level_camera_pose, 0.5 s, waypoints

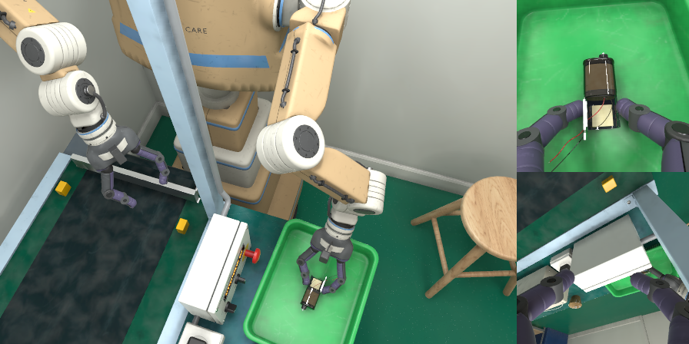R -244 744 358, 30 91 -27, 78 -7 62, 55, tips 0 -36 146, 0 35 147. L 95 1011 238, -29 76 -57, -89 -1 45, 29, tips 0 21 145, 0 -24 146. Camera 1780, -3 88 47, 100 4 0
R439686340530591473578493562055t500500500i500500500 L524753309471576443411499545029t500500500i500500500

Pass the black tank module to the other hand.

R439685339531591473576494565056 L523747310470577443411500546013t500480492i500531487
